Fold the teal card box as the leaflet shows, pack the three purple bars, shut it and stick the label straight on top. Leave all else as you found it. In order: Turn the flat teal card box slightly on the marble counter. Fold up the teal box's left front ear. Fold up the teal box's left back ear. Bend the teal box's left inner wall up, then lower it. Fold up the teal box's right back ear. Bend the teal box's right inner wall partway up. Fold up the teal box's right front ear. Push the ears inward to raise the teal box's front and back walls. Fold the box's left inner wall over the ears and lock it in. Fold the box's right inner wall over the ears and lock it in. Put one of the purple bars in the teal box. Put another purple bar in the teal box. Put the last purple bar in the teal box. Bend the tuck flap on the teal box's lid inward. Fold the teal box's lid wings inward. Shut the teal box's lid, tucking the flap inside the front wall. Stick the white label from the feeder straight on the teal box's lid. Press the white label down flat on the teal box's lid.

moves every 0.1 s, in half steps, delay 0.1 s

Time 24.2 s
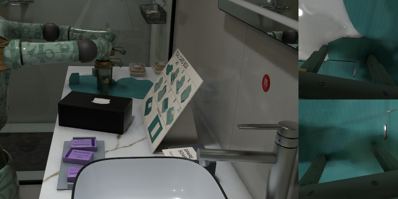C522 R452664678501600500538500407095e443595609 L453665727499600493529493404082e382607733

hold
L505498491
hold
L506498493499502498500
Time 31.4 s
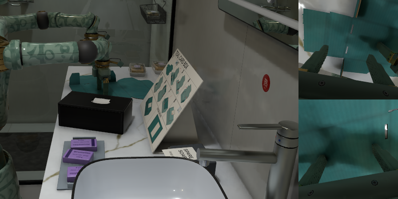C522 R452665678501600500537500407094e443596608 L433645721503600492535491407080e363597754

L462540589499514504500
L476526555
hold
L502502501
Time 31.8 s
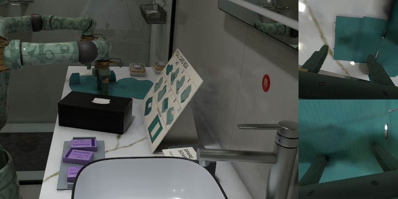C522 R452665678500600500537500407094e443596608 L426652736500600491528491404080e356601759

hold
L504506501
L506528502500502500500
L506550500
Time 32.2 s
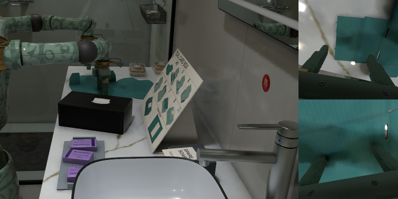C522 R452664678501600500537500407094e443596609 L426653736500600491528492404080e357602759

L504556499500502500500
L504548499500502500500
L504536499
L504522499
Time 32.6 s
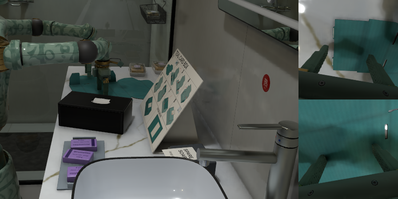C522 R452664678500600500537500407094e443596608 L427664735500600491526492404080e357608758

L506510495
L507508492
L508508486
L509506482
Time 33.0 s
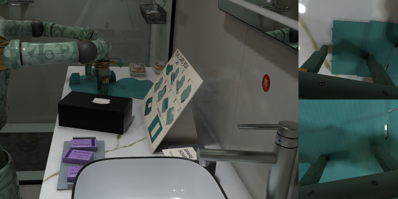C522 R452664678501600500537500407094e443596608 L427665735500600493527493404081e358608757

L506502485
L505498491
hold
hold
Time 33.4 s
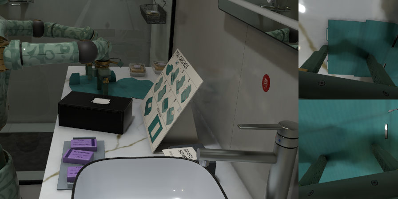C522 R452665678500600500537500407094e443596608 L428665733499600493527493404081e359608757

hold
L504498495502502486500
L504494495508502471500
L504492495512500464500
